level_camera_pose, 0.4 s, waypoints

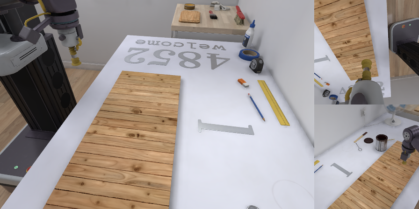R -209 242 444, 0 100 0, -99 0 15, 40. Camera 521, 1 65 76, 100 -1 0
R448561361500600500401500515040

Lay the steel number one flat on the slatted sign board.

R487571364500600500401500515040
